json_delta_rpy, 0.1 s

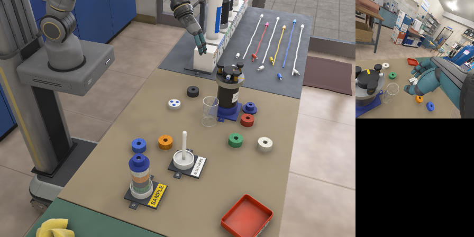R 601 -2 281, 34 0 -94, 47 -87 17, 32, tips 13 17 104, 18 62 105, 3 62 105. Base. Camera 807 -960 830, -21 72 -66, 96 29 1

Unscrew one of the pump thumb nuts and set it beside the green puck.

{"arm": {"position": {"x": 0.2, "y": 0.6, "z": -0.1}}, "base": {"forward": 19.0, "left": 18.2, "turn_left": -0.7}}
